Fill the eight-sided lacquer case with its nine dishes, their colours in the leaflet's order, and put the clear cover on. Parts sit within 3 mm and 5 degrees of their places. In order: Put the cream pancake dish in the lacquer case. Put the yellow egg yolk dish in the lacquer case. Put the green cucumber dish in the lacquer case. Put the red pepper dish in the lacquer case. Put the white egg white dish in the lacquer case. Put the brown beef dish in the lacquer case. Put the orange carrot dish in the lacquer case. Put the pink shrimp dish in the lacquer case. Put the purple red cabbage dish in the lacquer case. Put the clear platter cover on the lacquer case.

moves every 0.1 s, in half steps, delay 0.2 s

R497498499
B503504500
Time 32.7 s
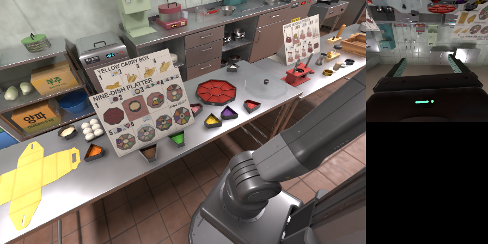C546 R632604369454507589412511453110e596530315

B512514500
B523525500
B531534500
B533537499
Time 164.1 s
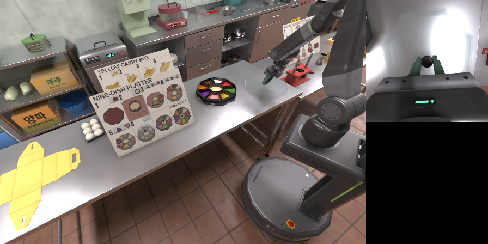C546 R622661481486596526587500549029e634525418

hold
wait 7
R499486498
R501474497
R501452497
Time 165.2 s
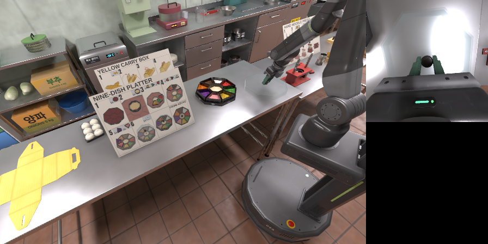C546 R622660481486596525587500549029e634525418

R495432498
R470424497
R437430495
R407452492
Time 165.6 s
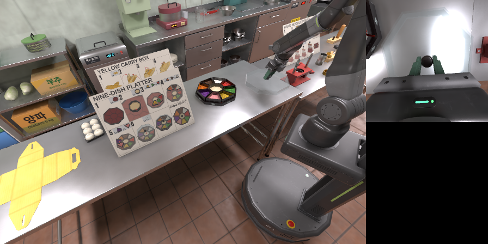C546 R621649480486596525587500549029e637522410

R388472490
R379486490
R378492491
R379496490
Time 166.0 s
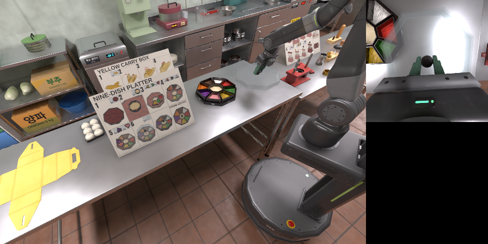C546 R600640479486596526587499548029e635520402

R379498490
R379502490
R382504491
R388508490
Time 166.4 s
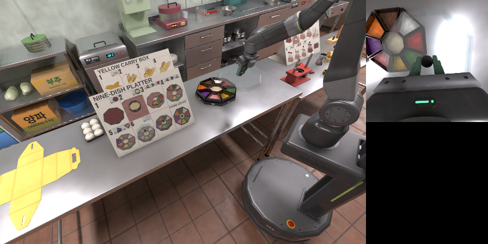C546 R574640477486596526587499548029e624523404

R400510491
R419516493
R437518495
R458520496
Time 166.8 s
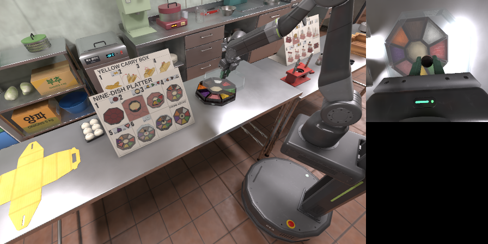C546 R551642475486596526587500548029e610528407

R479518497
R490512498
R497506499
hold
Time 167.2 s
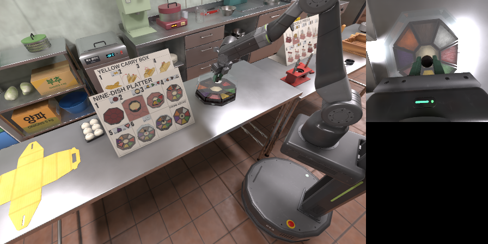C546 R543647475486596526587500549029e603532409

R504498498
hold
hold
hold
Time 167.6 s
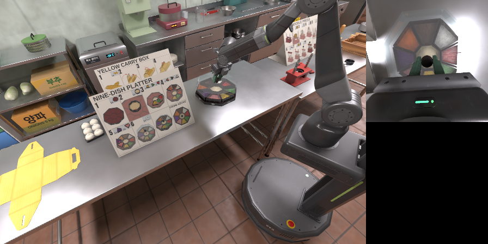C546 R543648475486596526587500549029e602533409

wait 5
R503498501
hold
hold
hold
R504498498
R504502498
R502506499
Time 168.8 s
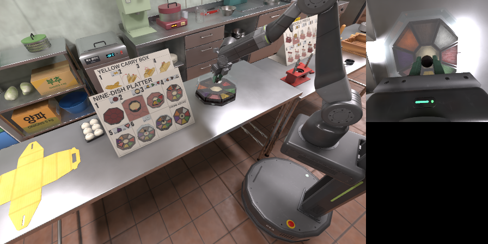C546 R543648475486596526587500549029e602533410

R502508499
R502508499
R502508499
R502508499
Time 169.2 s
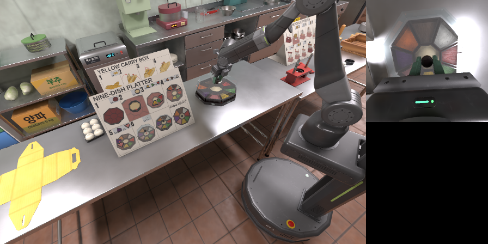C546 R543650475486596525587500549029e601534410

R502508499
R502508499
R502508499
R502508499
